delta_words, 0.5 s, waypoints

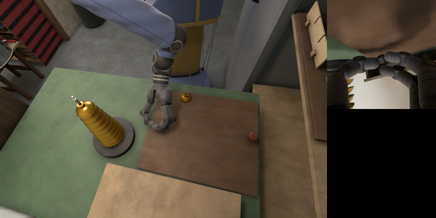R -100 650 262, -18 59 -79, 86 -30 -42, 5, tips 0 -16 159, 15 15 161, -15 7 158. Base. Camera 1624, -9 88 47, 99 10 0

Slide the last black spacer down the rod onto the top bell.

R right 1 up 3 away 4 tipaway 12 tipright 3 open 20t500492500i500508500m500516502 B500500500
